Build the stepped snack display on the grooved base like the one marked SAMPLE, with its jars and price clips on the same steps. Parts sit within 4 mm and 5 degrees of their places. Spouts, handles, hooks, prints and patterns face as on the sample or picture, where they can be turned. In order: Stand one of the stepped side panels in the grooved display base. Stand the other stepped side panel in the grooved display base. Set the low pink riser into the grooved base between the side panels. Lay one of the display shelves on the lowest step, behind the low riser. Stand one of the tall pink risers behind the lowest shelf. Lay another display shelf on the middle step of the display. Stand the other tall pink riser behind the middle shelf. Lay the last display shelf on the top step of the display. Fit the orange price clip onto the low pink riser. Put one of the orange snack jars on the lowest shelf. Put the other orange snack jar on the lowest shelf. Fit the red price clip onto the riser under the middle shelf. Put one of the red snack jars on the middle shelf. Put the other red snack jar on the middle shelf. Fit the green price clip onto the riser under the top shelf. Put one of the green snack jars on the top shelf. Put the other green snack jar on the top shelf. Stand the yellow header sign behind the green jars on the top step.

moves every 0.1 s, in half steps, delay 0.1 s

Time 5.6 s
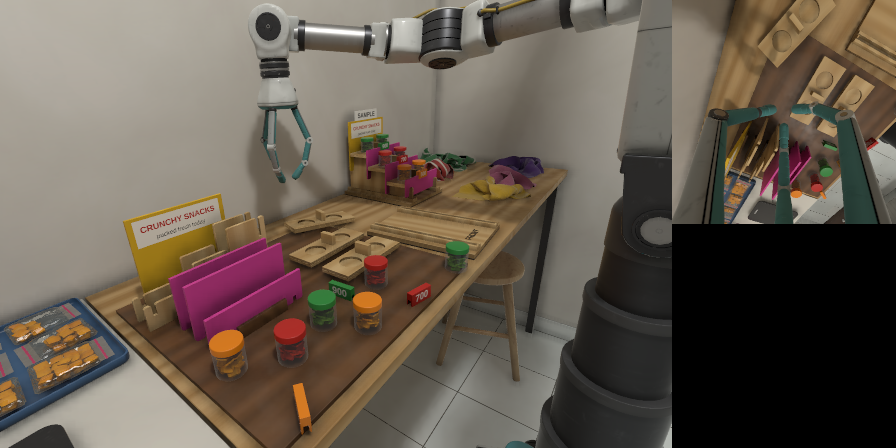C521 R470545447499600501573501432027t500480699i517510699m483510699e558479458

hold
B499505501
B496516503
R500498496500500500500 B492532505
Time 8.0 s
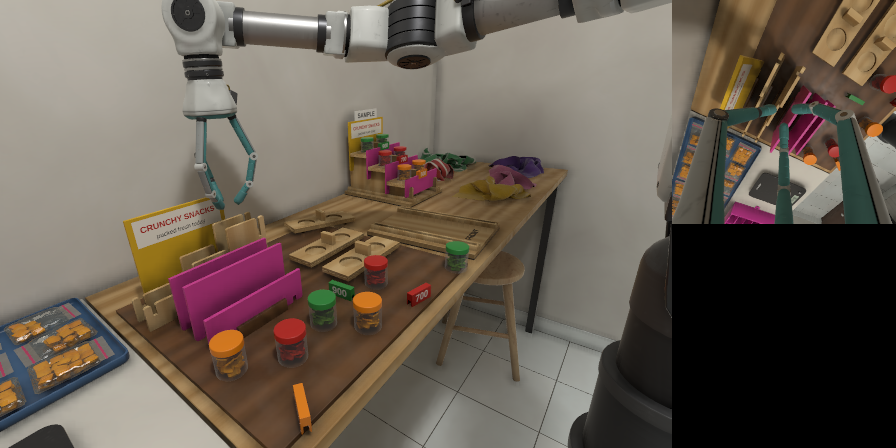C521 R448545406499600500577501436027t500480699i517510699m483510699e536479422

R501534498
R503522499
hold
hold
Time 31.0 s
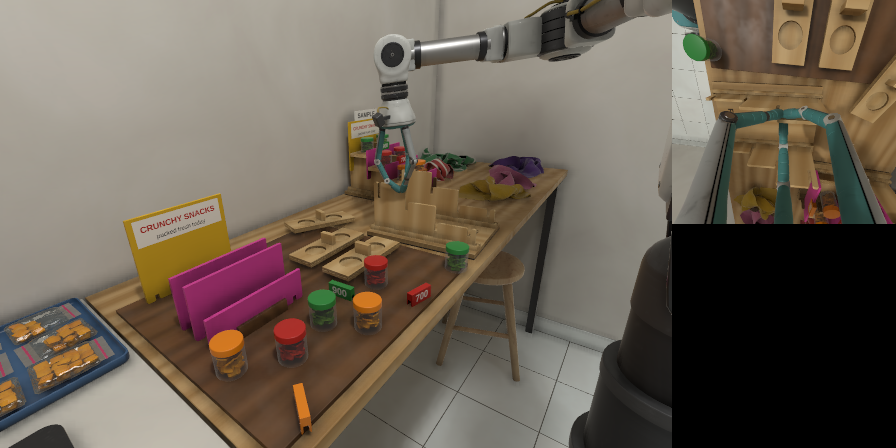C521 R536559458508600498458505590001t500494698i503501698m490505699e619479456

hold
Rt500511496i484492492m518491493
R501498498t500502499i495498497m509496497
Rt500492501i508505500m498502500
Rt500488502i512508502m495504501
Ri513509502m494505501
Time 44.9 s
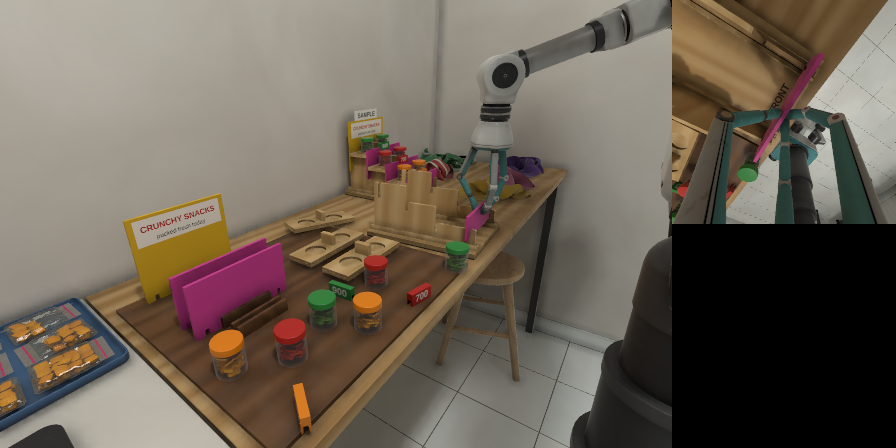C521 R582572448497600502580504440002t500490698i504504697m496504697e667468438

R501512498
hold
hold
R500500496
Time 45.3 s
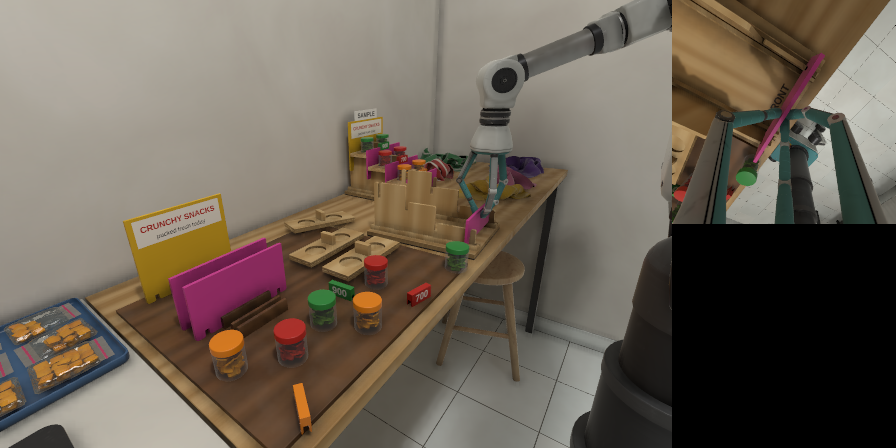C521 R582574448497600502580504440002t500490698i504504697m496504697e666469439

hold
hold
R501498498
hold
hold
R499498497
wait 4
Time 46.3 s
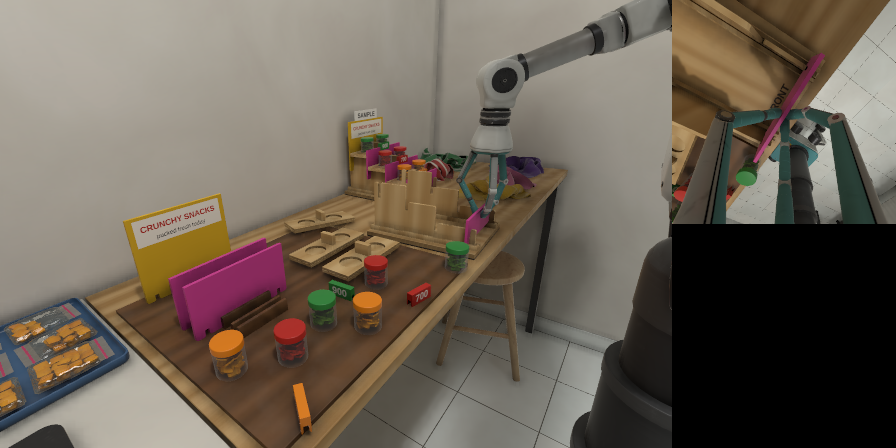C521 R582574448497600502580504440002t500490698i504504697m496504697e666469439

Ri488491495m512491494
Rt500506498i495496497m505496497
Rt500499500i501500500m499500500
Ri502500500m498500500
Rt500499500i502500500m497500500
Rt500498500i503501500m497501500
Rt500497500i503501500m497501500
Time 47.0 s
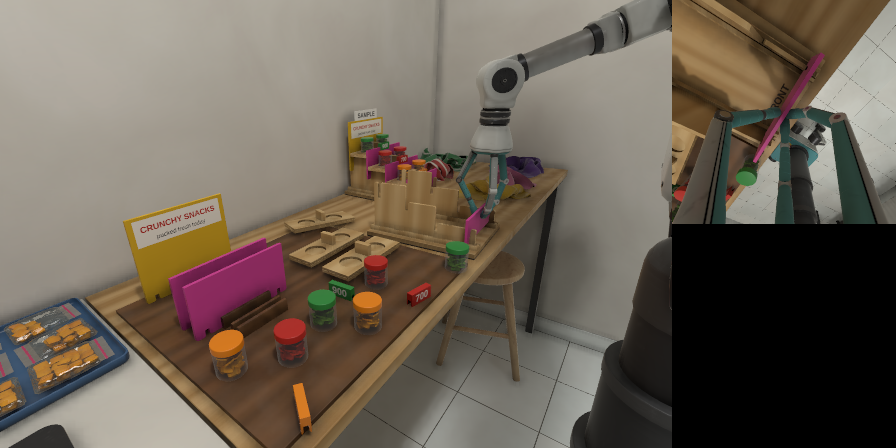C521 R582574448497600502580504440006t500488698i506505697m494505697e666469439

Rt500497500i503501500m497501500
R500498496i504502500m496502500
Rt500498501i504502502m496502502
Rt500498501i504502502m496502502
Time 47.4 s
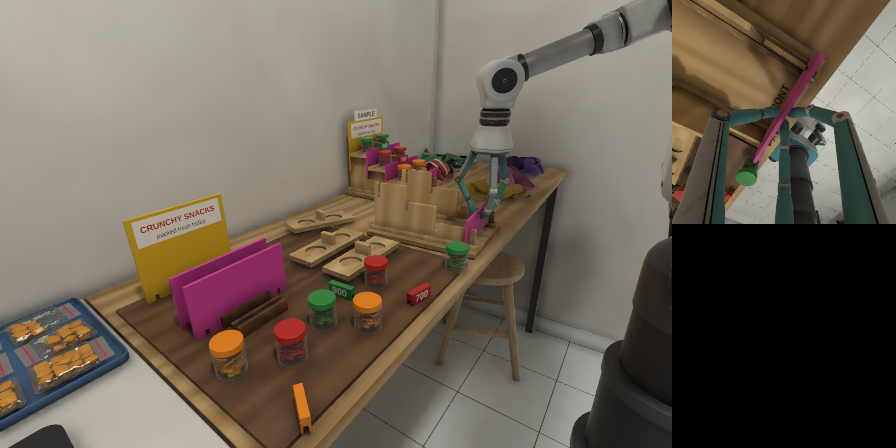C521 R582574448497600502580504440014t500485698i510507697m490507697e666469439

Rt500498501i504501502m497501502
Rm498501501
hold
Rt500499500m499500500
R499492497
R499474497
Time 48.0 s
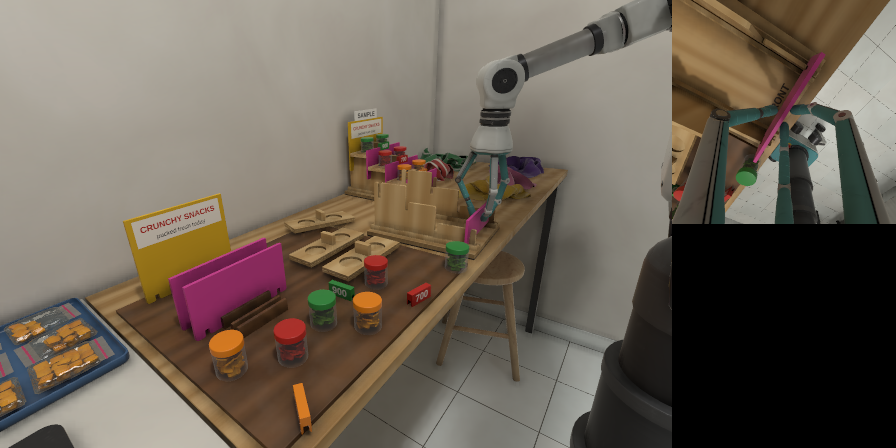C521 R582574448497600502580504440023t500482699i515509699m485509700e666469439

R495450496500496500500
R482428492500488500500
R466418487501478498500t500497500i504502500m497502500
R446428485501466498500t500493500i507504500m493504500
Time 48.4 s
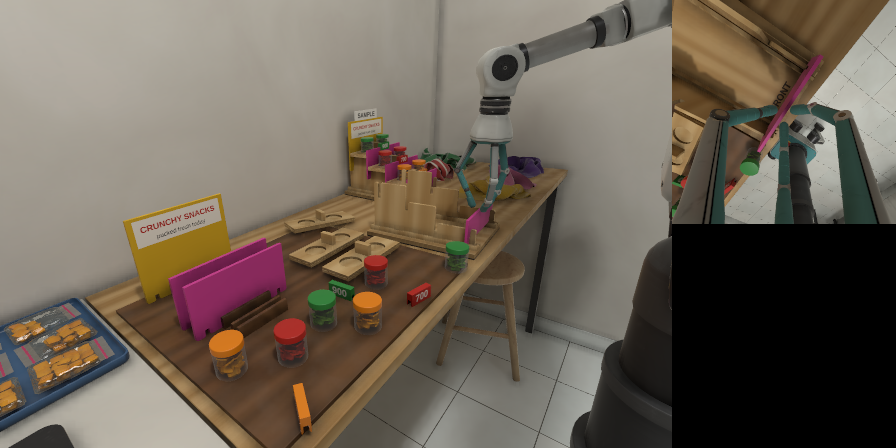C521 R581566447497600502582504443023t500482699i515509699m484509700e667468438

R430448484501458498500m494503500
R420470482501452498500
R419484481501452498500
R419494481501452498500
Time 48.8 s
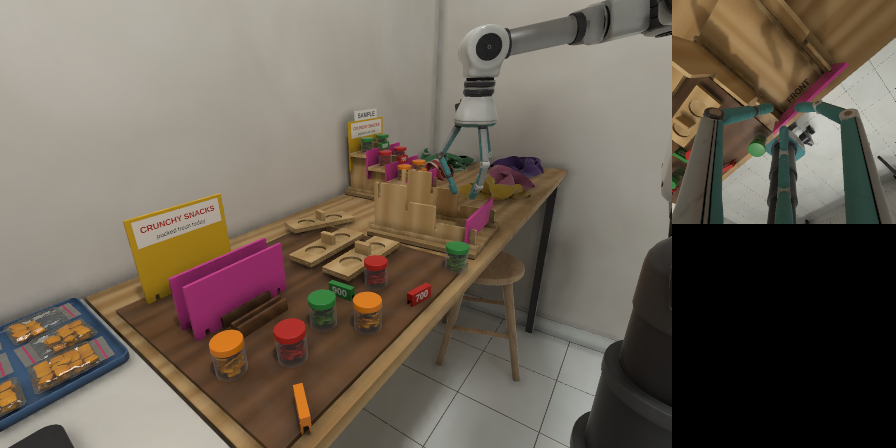C521 R570558445498600502593503463038t500475699i522513699m478512700e660471443

R419500481498452499500
R419506480498452499500
R420508478500450500500
R419510475500450500500
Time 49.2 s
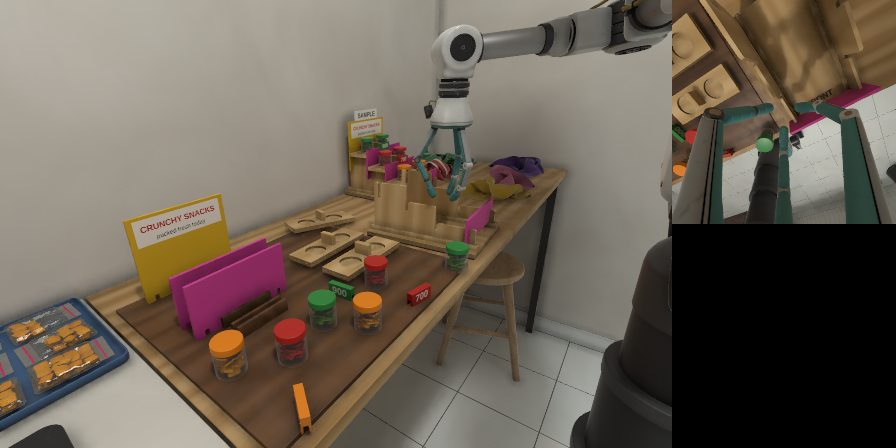C521 R557559443498600501599502489038t500475699i522513699m478512700e648478449

R421510476500450500500e425526521
R420510473500452500500e421522520
R420510473500452500500
R421510471500452500500
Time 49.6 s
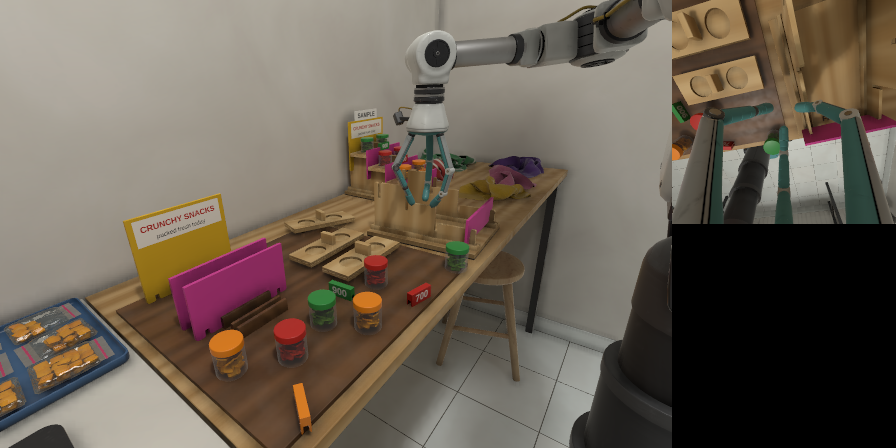C521 R544561439498600500599502517038t500475699i522513699m478512700e634483453

R422510470500452500500
R424510469500452500500
R422510468500450500500
R422510468500450500500
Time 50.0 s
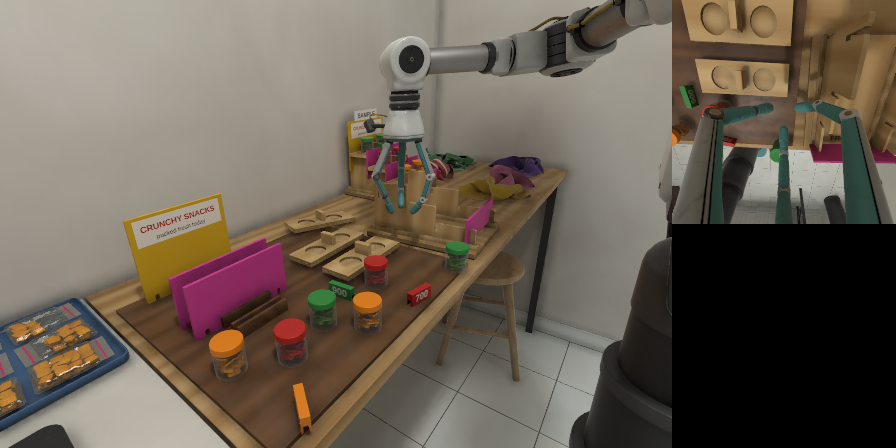C521 R531563434499600499591501542038t500475699i522513699m478512700e620487455

R423510466499450502500
R424514464499452502500
R428520466501454503500
R440530471502462501500
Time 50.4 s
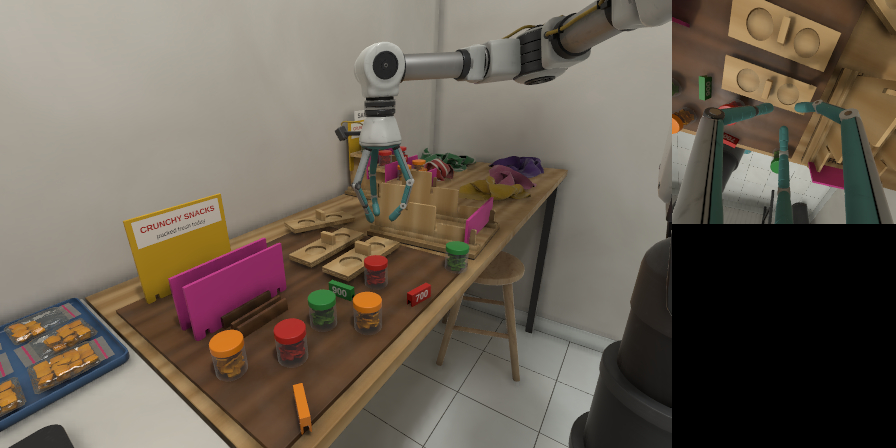C521 R519565429499600498576502565038t500475699i522513699m478512700e607490454

R455534478502472501500
R476526485500484500500
hold
hold
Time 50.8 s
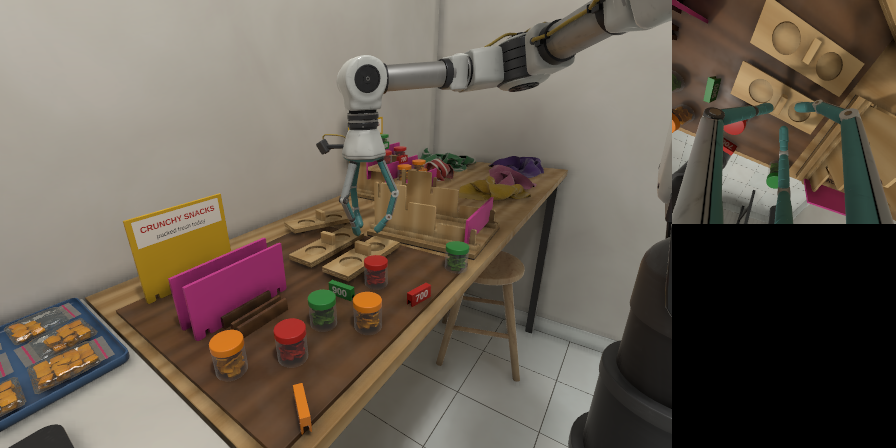C521 R512570426499600498565502576038t500475699i522513699m478512700e598493453

hold
hold
R499512497
R499526497501498503500
R500536496
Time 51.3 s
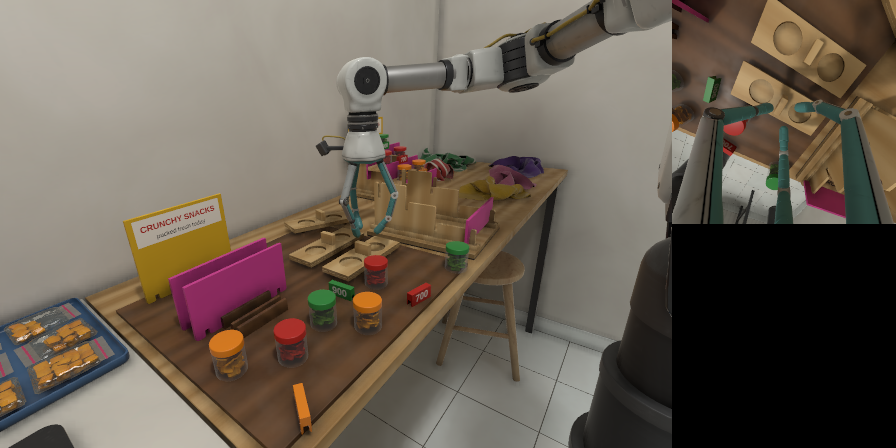C521 R512571426499600498564502577038t500475699i522513699m478512700e597493453

R500538496t500502500i498499500m503499500
R500534496t500508500i493496500m508496500
R500532496t500511500i490494500m510494500
Rt500504499i494497498m506496498
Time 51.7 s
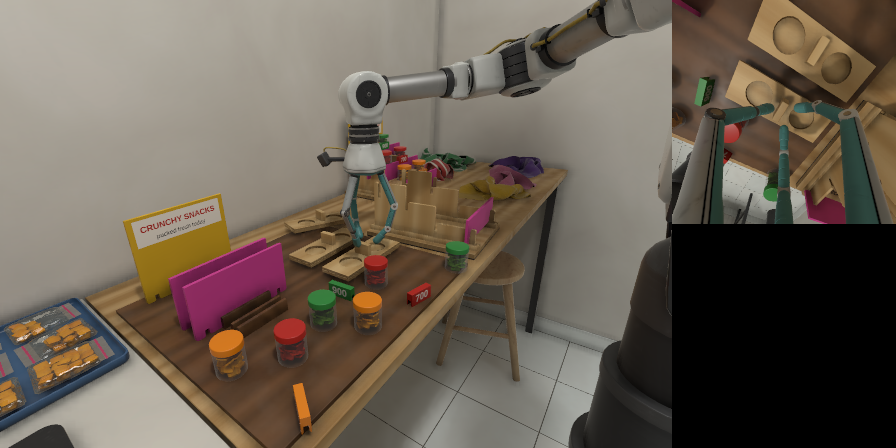C521 R512577426498600498564502577031t500478699i520511699m481511700e598496452

R500510496t500509497i488493495m512493495
Rt500513495i483490493m517490492
Rt500514495i485491494
Rt500516495i490491496m510490496
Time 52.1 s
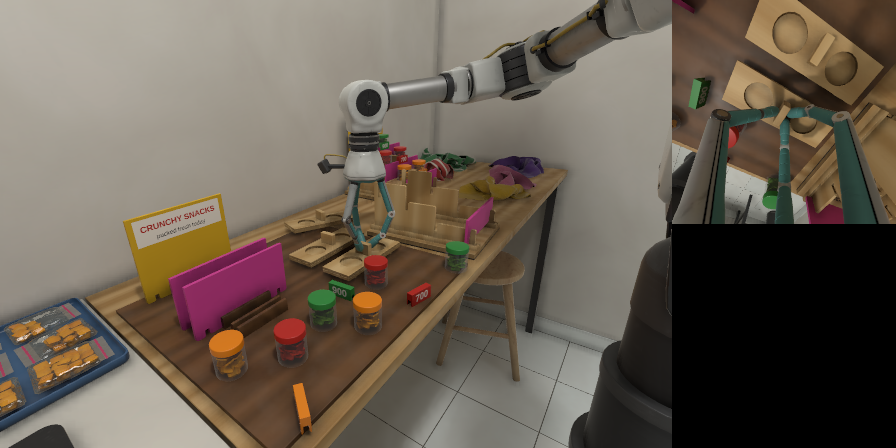C521 R512580426498600499564502577008t500485698i506506696m494506696e598497452

Ri492490496
Rm508489496
Ri492489496m508488496
hold
Rt500515495i493488496m507487495
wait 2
R501476498t500515495i494488496m506487496
R501452498
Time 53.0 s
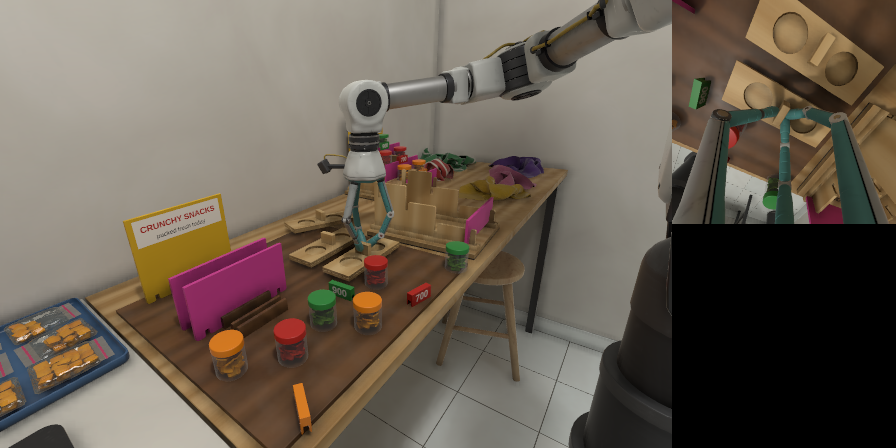C521 R512580426498600498564502577006t500485698i505505696m495505697e598497452

R504422500
R508402501
R517392505i495488496m505487496
R526388510
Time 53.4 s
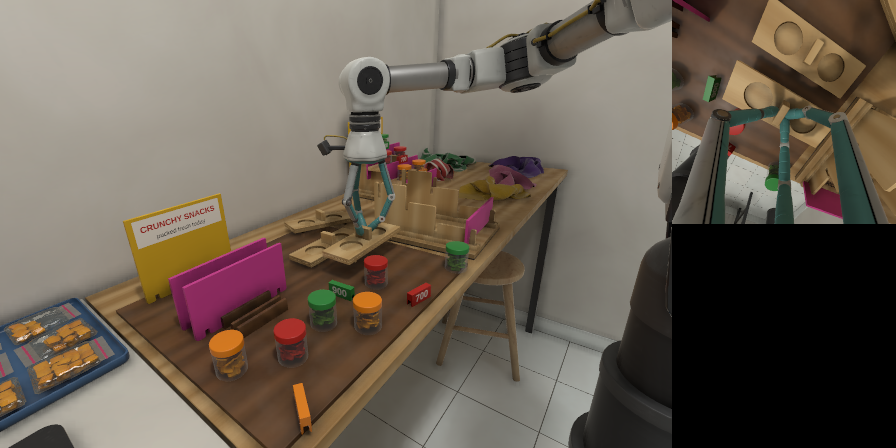C521 R512568426498600499564503577006t500485698i505504696m495504697e598493453

R538392517
R552398521t500517494i496489496m504487496
R569408531499498497500
R588420539i497488497m503487496
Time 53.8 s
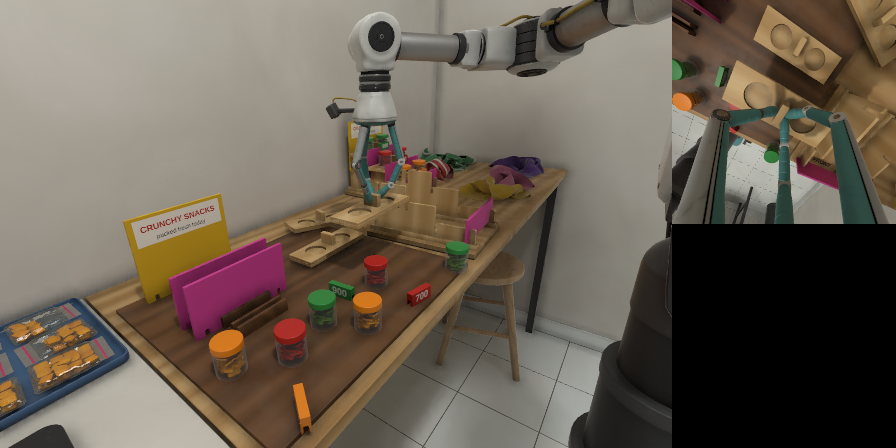C521 R518552429497600499564503577006t500484698i506504696m495504697e604486455

R603436548
R617454552501498498500
R622472554
R624486555501496498500t500516495i488493494m512492494
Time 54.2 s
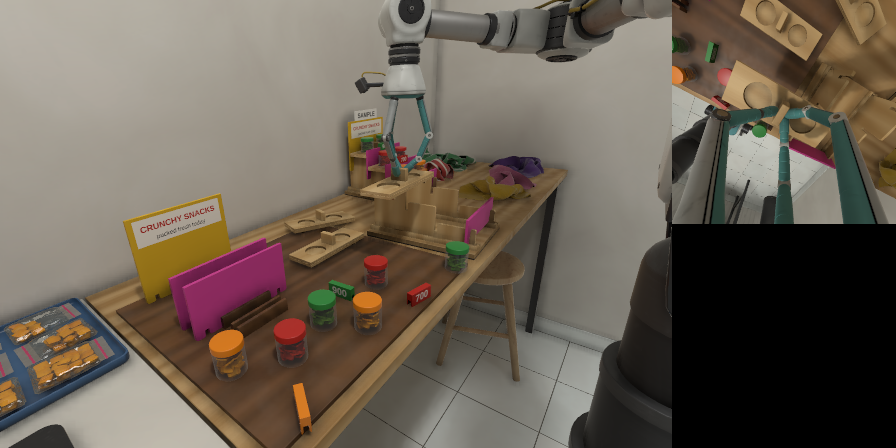C521 R535542437498600499563502578006t500484698i506504697m495504697e620480456

R624494555
R624500555500496500500
R624510555i489490495m511490494
R619524553498498499500i489491495m511491494
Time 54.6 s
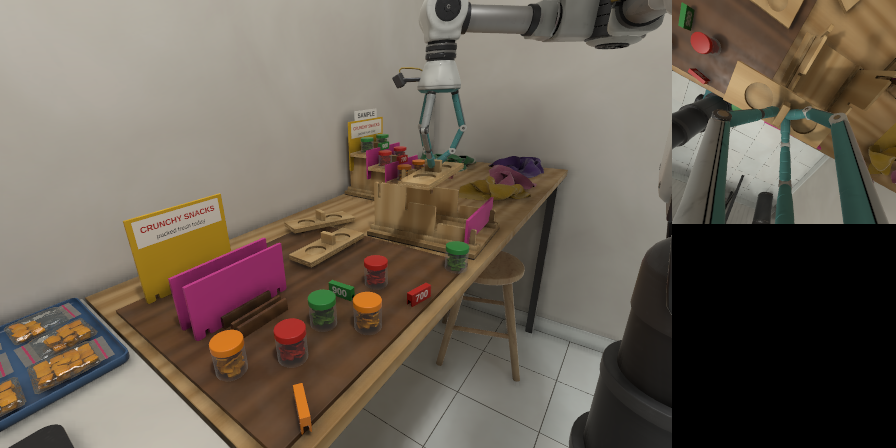C521 R555541447498600498561502579006t500486698i505505696m496505697e642475451

R604544546499498497500
R583560535
R556568522501498498500
R532562512
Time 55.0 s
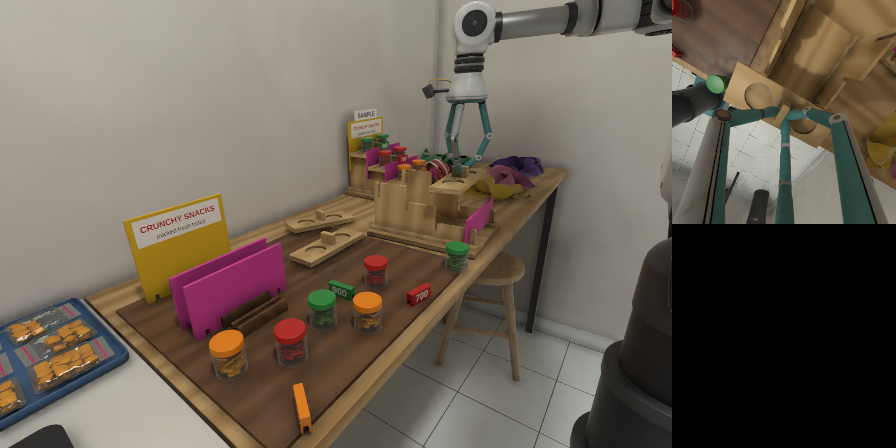C521 R571549454499600498560503580006t500486698i505505697m496505697e658471444

R514542504
hold
hold
hold
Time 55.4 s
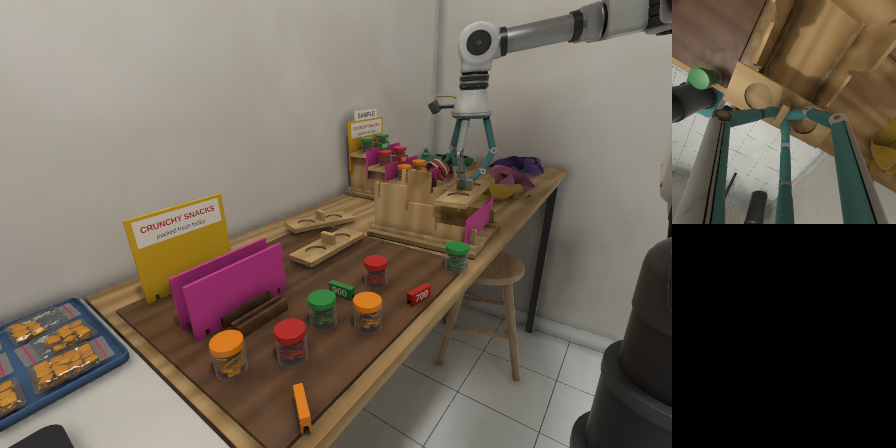C521 R574556456499600498560502580006t500486698i505505697m496505697e661470442

hold
R500500496
R500504496498500504500
R500508496
R502510496499502506500
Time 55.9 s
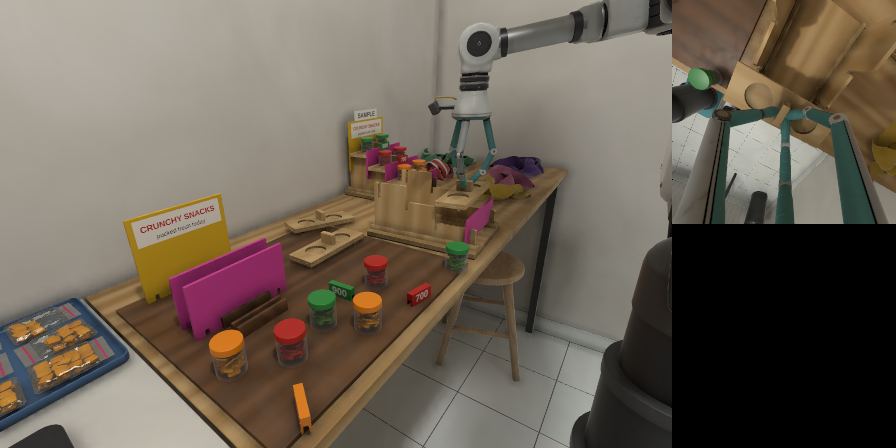C521 R574557456499600498560503580006t500486698i505505697m496505697e661470442

R502512496
R502512496
R500512496
R499512497
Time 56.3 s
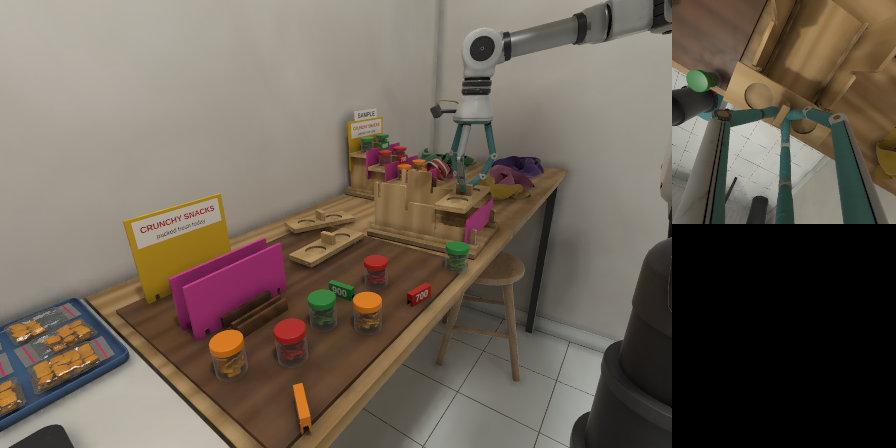C521 R574559456496600498561504580006t500486698i505505697m496505697e662470441

R499512497
R501512498
R502512496
R502512496
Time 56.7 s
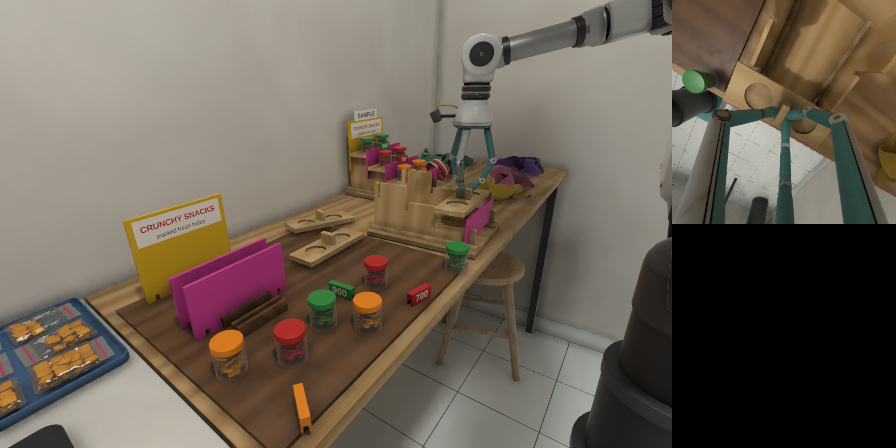C521 R574562456496600497561504579006t500486698i505505697m496505697e662471442

R500512496
R500510496
R500510496
R502510495
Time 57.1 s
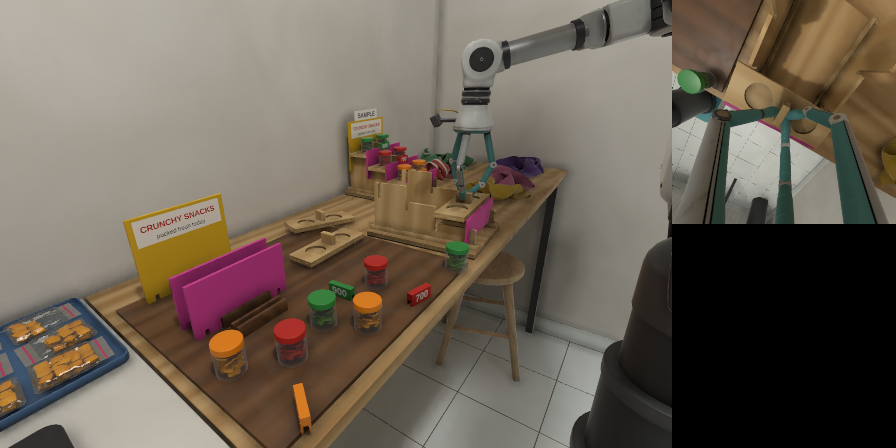C521 R574564455496600498561504579006t500486698i505505697m496505697e662471442

R502512495
R505512493
R504512495
R502512495
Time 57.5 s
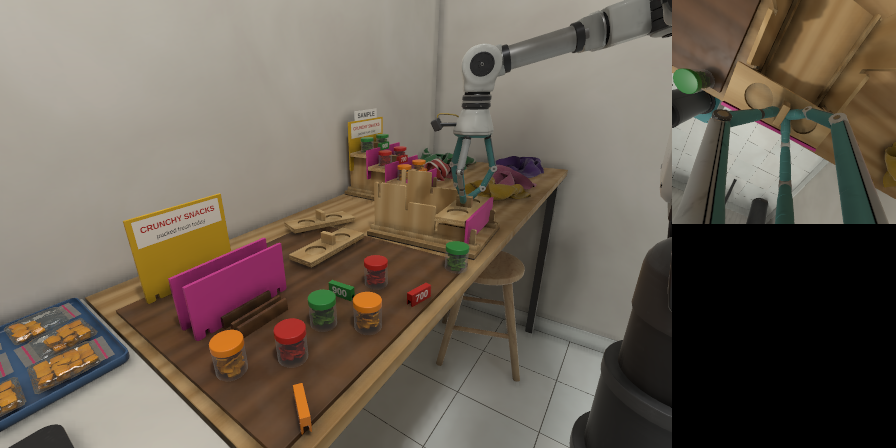C521 R575566455496600498561504579006t500486698i505505697m496505697e662471442

R502512496
R500512496
R499508497
R499504497
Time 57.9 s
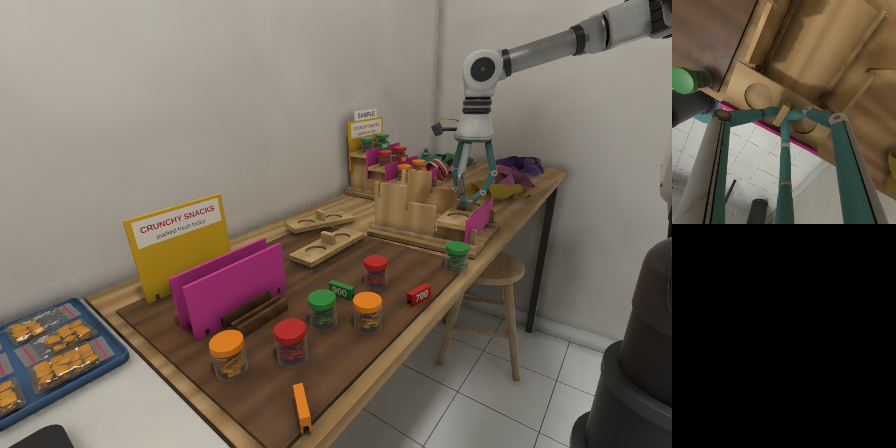C521 R575569455496600497561504579006t500486698i505505697m496505697e662472442

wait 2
Rt500507498i494495498m506495498
Rt500500501i500500501m500500501
R502498496t500499500i501500500m499500500
Rt500499500i501500500m499500500
Rt500498499i502501499m498501499
Rt500498500i502501500m497501500
R499496497t500495500i509503501m491504501
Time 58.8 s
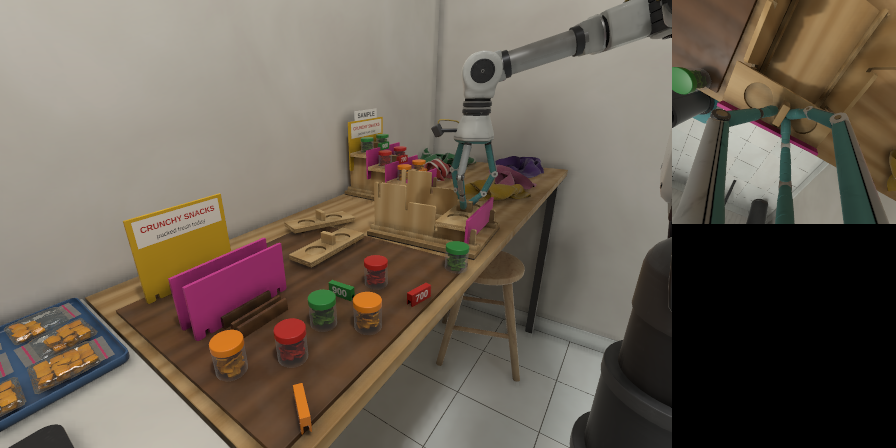C521 R575569455496600498561504579011t500483699i506507697m494507697e662472442

Ri509503502m491503502
Rt500498501i508503502m492502502
hold
Ri502501501m497501501
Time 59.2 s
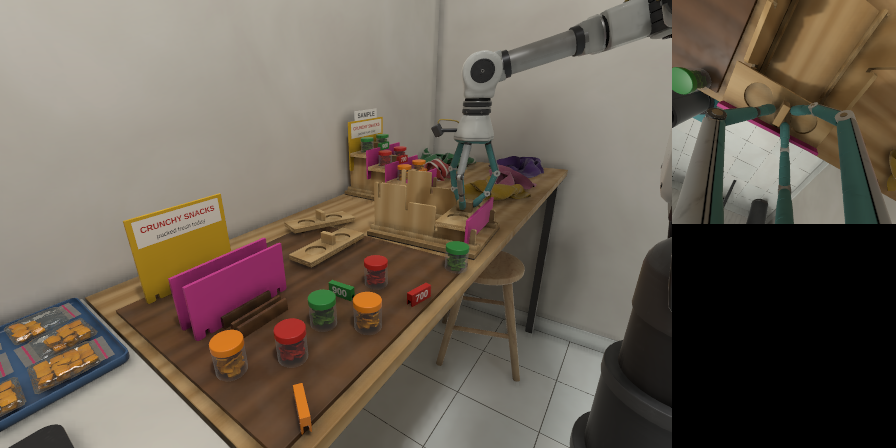C521 R575569455496600498561504579027t500478699i516510699m484510699e662472442

Ri502500500
hold
Ri501500500
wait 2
R500476496
R492456492500502500500t500501500m501499500
R467442476500512500500i499499500
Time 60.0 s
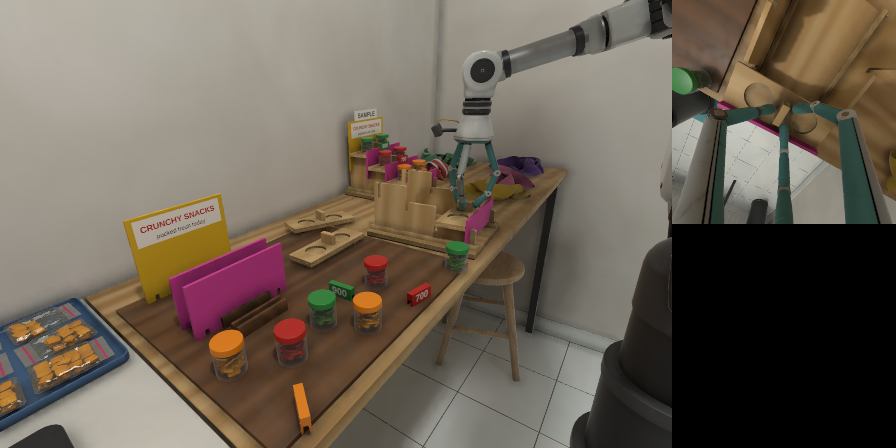C521 R575569455496600497561504579030t500479700i519511699m482511700e662472442

R435444458498526499500e458510525
R405460438499536497500
R387474430499544497500
R381484423499546497500
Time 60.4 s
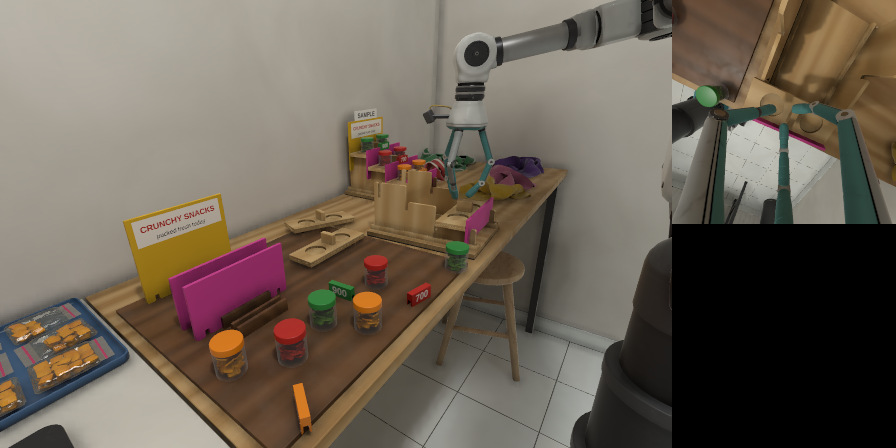C521 R567560450496600497569505572028t500480700i518510699m483510700e657473445

R379488422499548497500
R380490420499548497500
R377490422501548498500
R377490422501548498500
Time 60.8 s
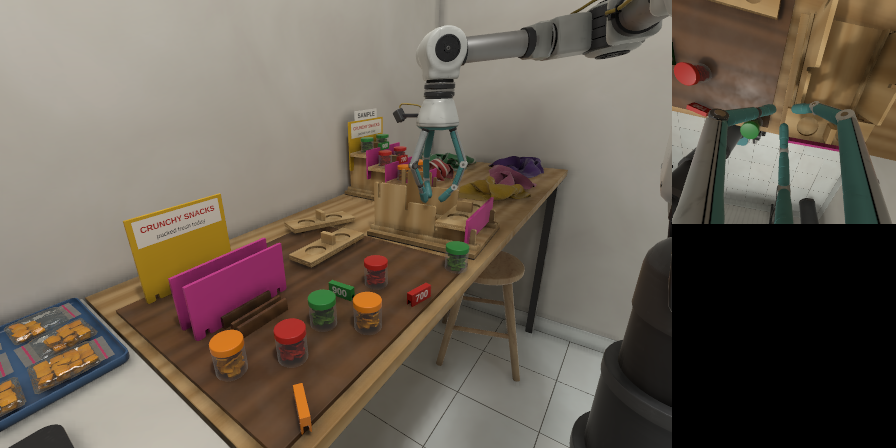C521 R548559438497600498585504553028t500480700i518510699m483510700e637480452

R377490422500548500500e363530514
R379490422500548500500e360524506
R379490422500548500500
R379490422500548500500
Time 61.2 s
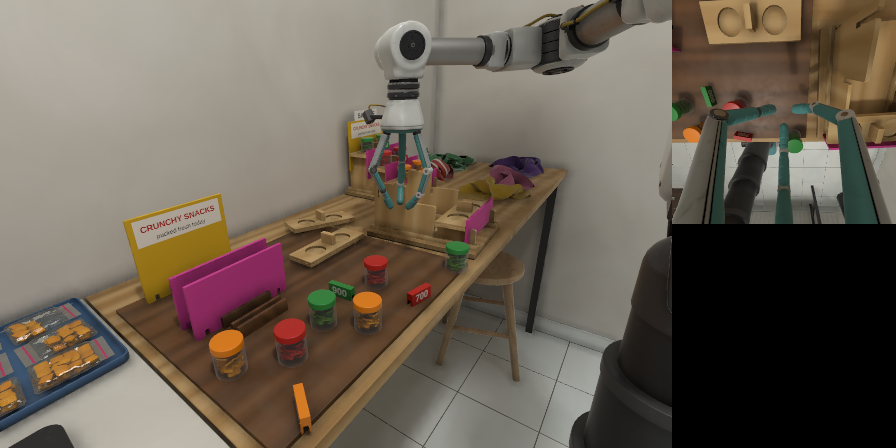C521 R528557426498600498596503528028t500480700i518510699m483510700e613486455

R380490420501548498500
R379490422501548498500
R380490420501548498500
R379492422500548500500
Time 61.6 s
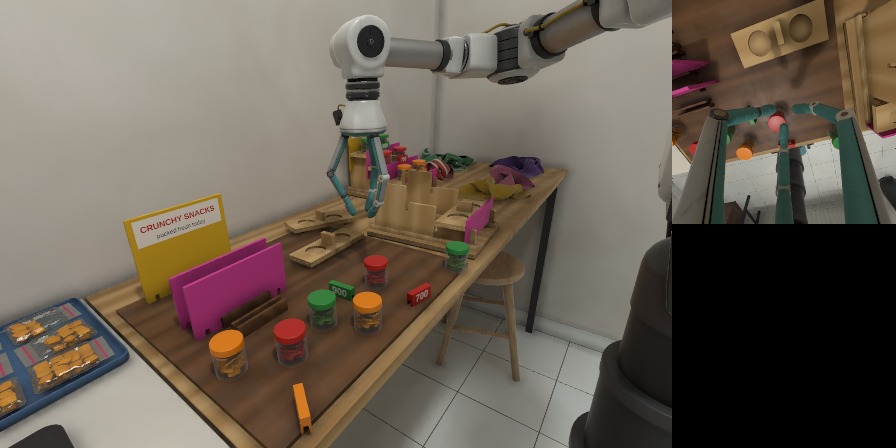C521 R509556414499600499600501502028t500480700i518510699m483510700e589489452

R379492422500548500500
R379490422502548501500
R378490420502548501500
R380490420502548501500
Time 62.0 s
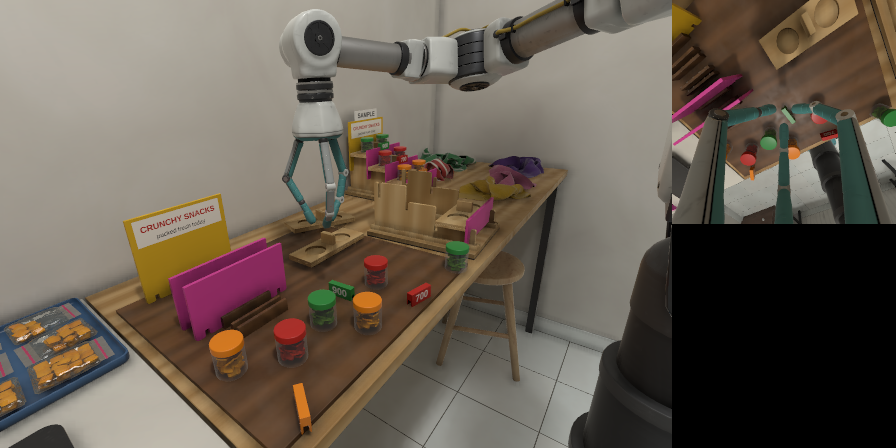C521 R489555402499600499597500475028t500480700i518510699m483510700e567491444

R379492422502548501500
R381494423502548501500
R384500427502544501500
R407512439501536503500
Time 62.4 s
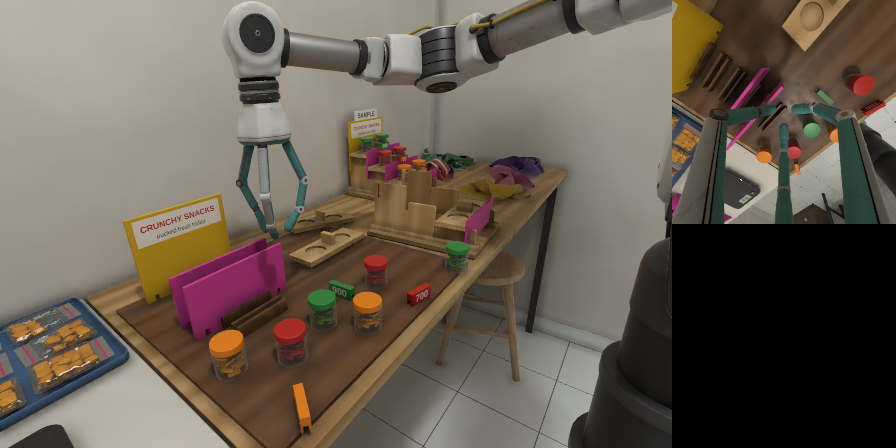C521 R470554390500600500587500451028t500480700i518510699m483510700e548490431

R436522456499526502500
R467522476
hold
hold
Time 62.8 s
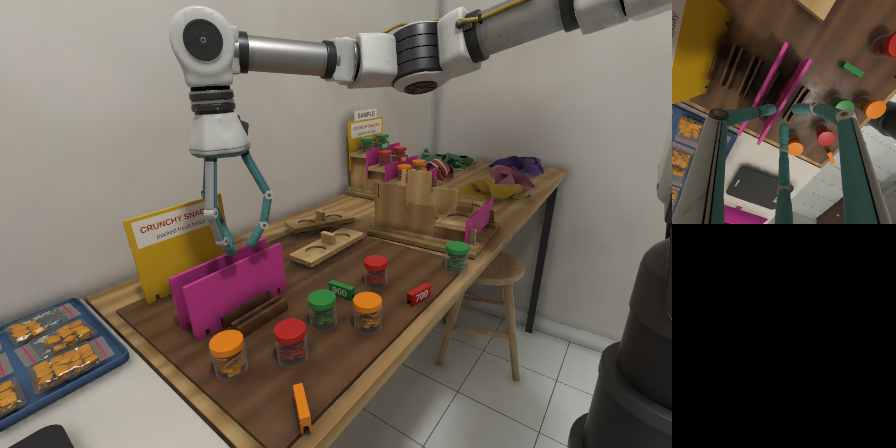C521 R457557382500600500577500436028t500480700i518510699m483510700e537490420

hold
R502498496502500501500
hold
hold
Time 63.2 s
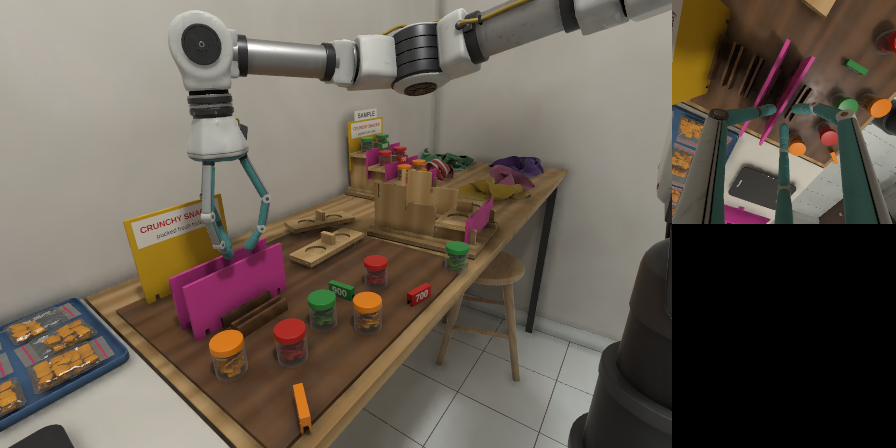C521 R456558382499600500577500436028t500480700i518510699m483510700e537491420

hold
R501512498
R502526496
R502536496
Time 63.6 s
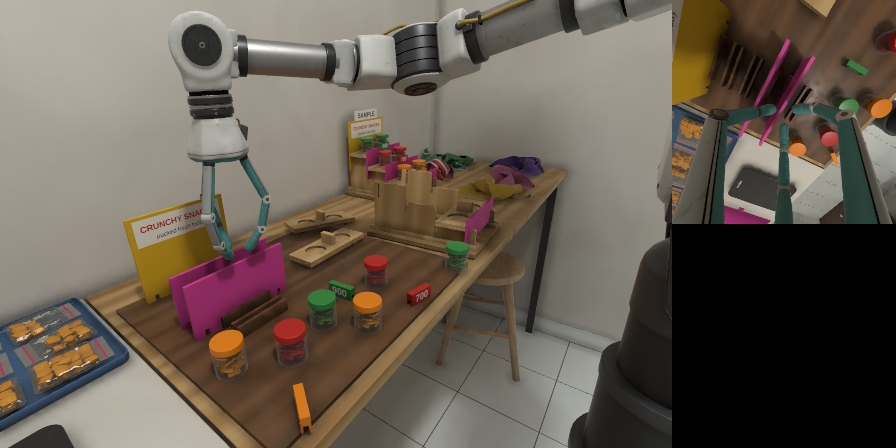C521 R456558382499600500577501436028t500480700i518510699m483510700e537491420

R501538498t500503500i498499500m502499500
R499536497t500505500i496498500m504498500
R499532497t500505500m504498500
R499520497t500505500i496498500m504497500
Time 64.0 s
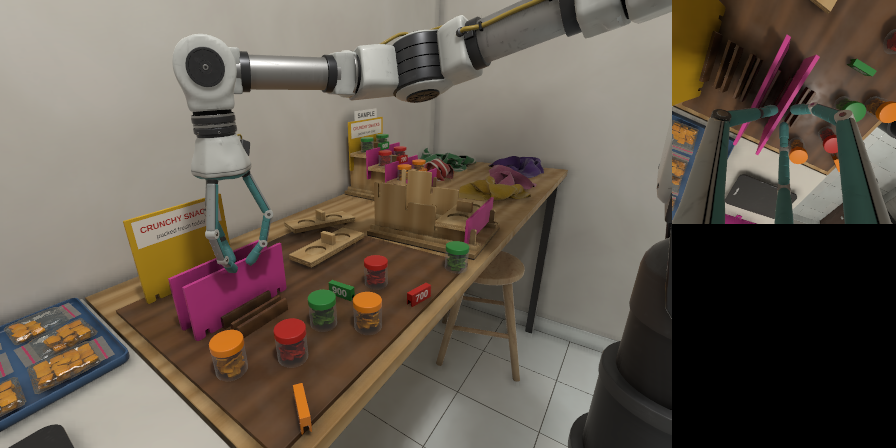C521 R456565382500600500577501436021t500484700i515509699m485509700e538494419

R501510498t500502499m503498499
Rt500508498i491495497m509495497
Rt500503500i497498500m503498500
Rt500499501i498499501m498501501
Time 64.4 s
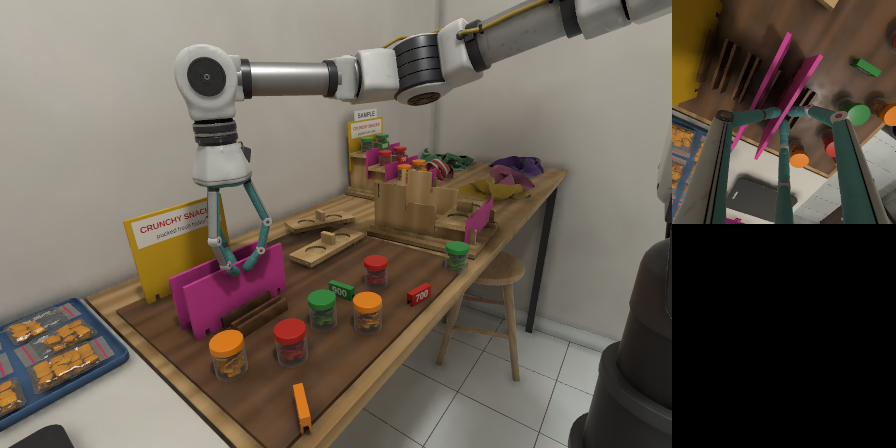C521 R456567382499600500577501436008t500489699i509506698m492505698e538495419

Rt500497500i499499501
Rt500498500i497498500
Ri496497500
hold
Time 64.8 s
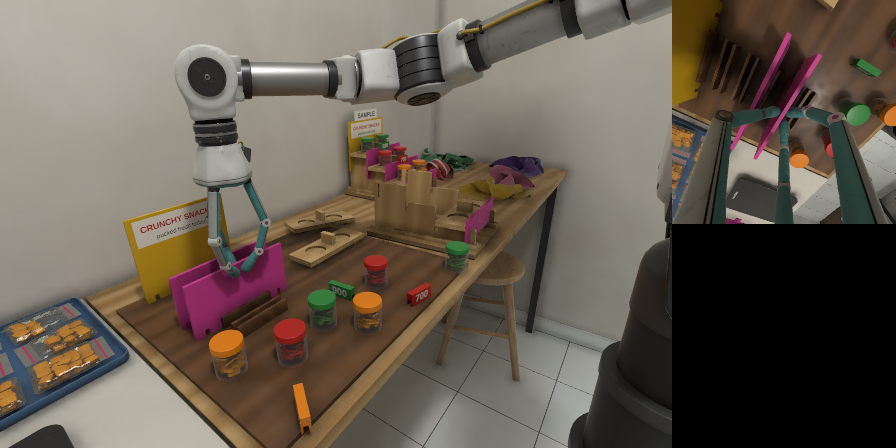C521 R456567382499600500577501436011t500486699i507505699m489507699e538495419

Ri496497500
Rt500504499i496497498m505497499
Rt500511496i489493494m513493495
Rt500517494i483489491m519489492
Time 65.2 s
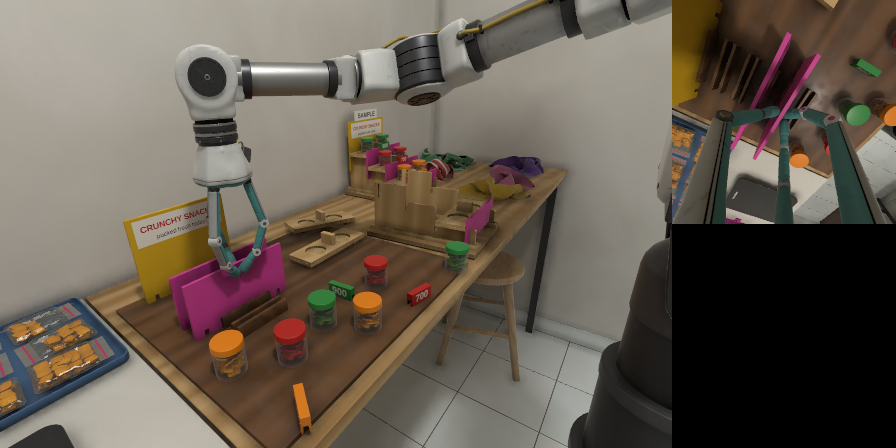C521 R457567382499600500577501436005t500487699i503503699m491505699e538495419

Ri483488491m517490492
hold
hold
R500474496
